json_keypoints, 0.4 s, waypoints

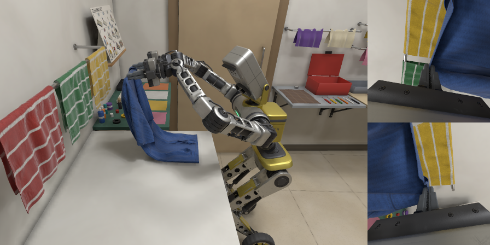R 639 -47 1207, 98 -2 -19, 19 0 98, 2. L 642 111 1209, 98 -2 -19, -19 1 -98, 3. Base. Camera 472 1110 1526, -6 -88 -48, -100 5 2
{"right": {"points": [521.6, -45.1, 1229.9, 637.3, -47.4, 1196.3, 641.5, -47.4, 1218.4]}, "left": {"points": [524.6, 113.4, 1232.2, 640.1, 111.0, 1198.1, 644.5, 110.9, 1220.5]}, "base": [0.0, 0.0, 0.000]}

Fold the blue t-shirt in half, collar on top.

{"right": {"points": [524.4, -44.6, 1229.3, 640.7, -46.7, 1198.4, 644.2, -46.7, 1218.1]}, "left": {"points": [527.3, 114.3, 1229.9, 643.8, 111.8, 1199.7, 647.2, 111.7, 1219.4]}, "base": [-0.2, 0.0, 0.000]}
